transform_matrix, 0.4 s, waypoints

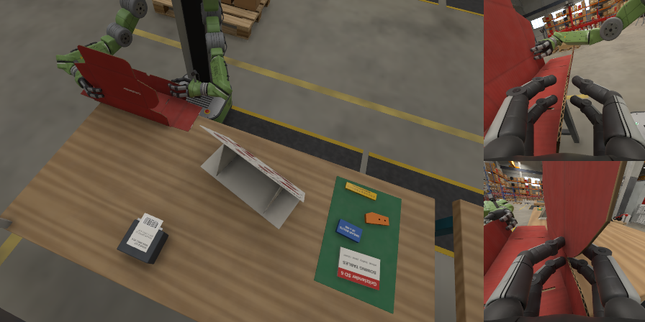R 666 -98 888, 29 95 -7, 95 -29 9, 0, tips 19 -4 145, 18 8 147, -18 9 144, -18 -5 146. L 488 162 857, 18 -98 -13, -95 -13 -28, 23, tips 18 19 147, 18 -20 147, -18 -19 147, -18 18 146. Base. Camera 1162 740 1716, -43 -12 -89, -36 93 4
right matrix: -0.067 0.954 0.293 0.666 0.098 -0.286 0.953 -0.098 0.993 0.092 -0.074 0.888; gripper: 0.000; thumb: 0.019 -0.004 0.145; index: 0.018 0.008 0.147; middle: -0.018 0.009 0.144; ring: -0.018 -0.005 0.146
left matrix: -0.257 -0.950 0.176 0.488 -0.170 -0.134 -0.976 0.162 0.951 -0.281 -0.127 0.857; gripper: 0.023; thumb: 0.018 0.019 0.147; index: 0.018 -0.020 0.147; middle: -0.018 -0.019 0.147; ring: -0.018 0.018 0.146
base: 0.000 0.000 0.000

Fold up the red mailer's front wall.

right matrix: -0.063 0.953 0.298 0.666 0.117 -0.289 0.950 -0.097 0.991 0.094 -0.093 0.885; thumb: 0.018 0.012 0.137; index: 0.018 -0.034 0.115; middle: -0.018 -0.018 0.124; ring: -0.017 0.020 0.131
left matrix: -0.296 -0.940 0.168 0.487 -0.174 -0.120 -0.977 0.231 0.939 -0.318 -0.128 0.856; gripper: 0.051; thumb: 0.018 0.029 0.147; index: 0.018 -0.030 0.146; middle: -0.018 -0.029 0.147; ring: -0.018 0.029 0.147
